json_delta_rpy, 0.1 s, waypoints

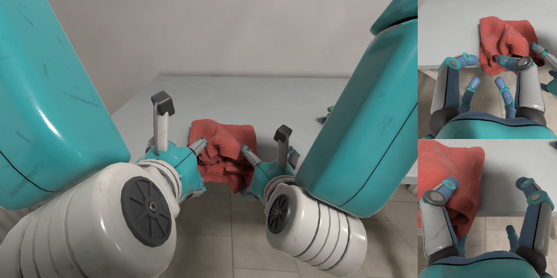R 475 -121 4, 90 -8 -43, -36 -70 -62, 111, tips 0 -63 123, 62 0 124, 0 62 124, -62 0 123. L 423 45 71, 89 -9 -44, 24 -74 63, 43, tips 0 29 124, 28 0 123, 0 -28 123, -29 0 123. Base. Head 0 32. Camera 166 0 275, 85 0 -53, 0 -100 0

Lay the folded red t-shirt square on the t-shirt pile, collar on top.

{"right": {"position": {"x": 0.0, "y": 2.0, "z": 0.0}, "rotation": {"roll": 0.0, "pitch": -0.8, "yaw": 0.2}, "grip": 0.81, "thumb": {"thumb_x": 0.0, "thumb_y": 6.0, "thumb_z": 0.0}, "index": {"index_x": -4.0, "index_y": 0.0, "index_z": 0.0}, "middle": {"middle_x": 0.0, "middle_y": -4.0, "middle_z": 0.0}, "ring": {"ring_x": 4.0, "ring_y": 0.0, "ring_z": 0.0}}, "left": {"position": {"x": 0.7, "y": -0.7, "z": -0.7}, "thumb": {"thumb_x": 0.0, "thumb_y": -0.3, "thumb_z": 0.0}, "index": {"index_x": 0.1, "index_y": 0.0, "index_z": 0.0}, "middle": {"middle_x": 0.0, "middle_y": 0.2, "middle_z": -0.1}, "ring": {"ring_x": 0.8, "ring_y": 0.0, "ring_z": 0.0}}, "base": {"forward": 0.7, "left": 0.0, "turn_left": 0.0}, "head": {"pan": 0.0, "tilt": 0.2}}
